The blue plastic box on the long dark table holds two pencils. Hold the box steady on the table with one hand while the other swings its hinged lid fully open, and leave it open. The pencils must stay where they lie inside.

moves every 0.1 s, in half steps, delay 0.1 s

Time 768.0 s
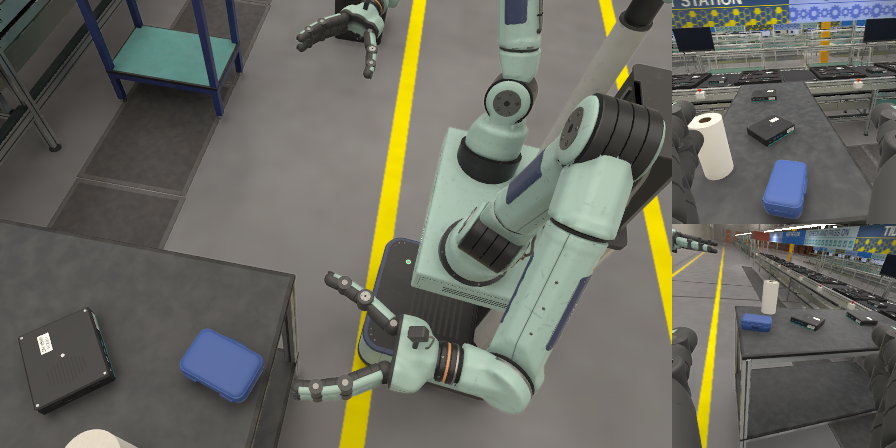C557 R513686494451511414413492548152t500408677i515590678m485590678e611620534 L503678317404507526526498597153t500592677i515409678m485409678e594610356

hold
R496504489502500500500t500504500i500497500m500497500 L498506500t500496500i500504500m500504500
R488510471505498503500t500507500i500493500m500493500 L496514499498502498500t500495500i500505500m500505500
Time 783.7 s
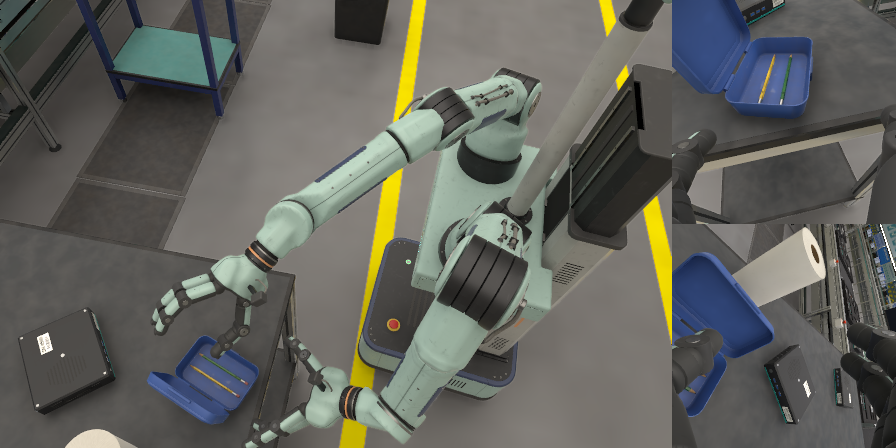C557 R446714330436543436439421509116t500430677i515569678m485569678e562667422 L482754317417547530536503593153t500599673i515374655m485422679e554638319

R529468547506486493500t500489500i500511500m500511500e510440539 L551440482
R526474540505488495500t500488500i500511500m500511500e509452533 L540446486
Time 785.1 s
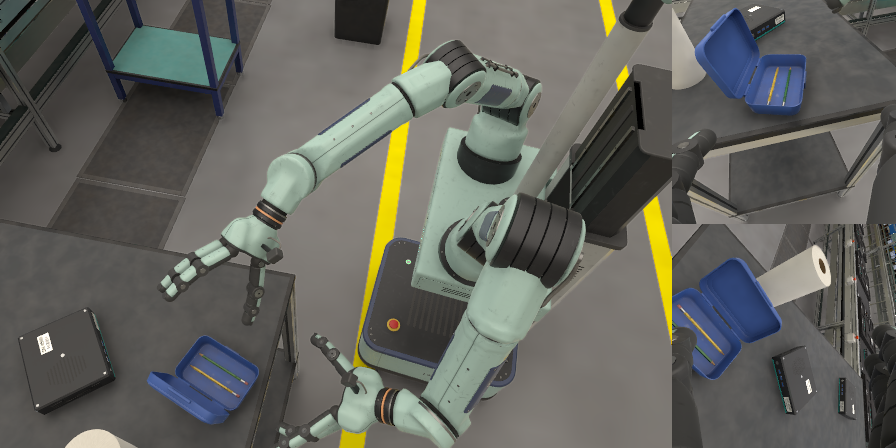C557 R454706342446549431435424497152t500408677i515591678m485591678e565649434 L494738312417547531536503593153t500599673i515374655m485422679e569626328

hold
hold
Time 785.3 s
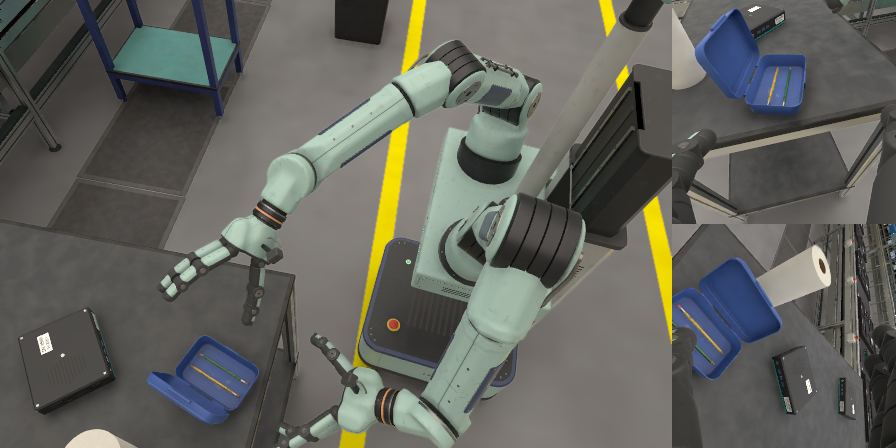C557 R454706342446549431435424497152t500408677i515591678m485591678e565649434 L494738312417547531536503593153t500599673i515374655m485422679e569626328

done
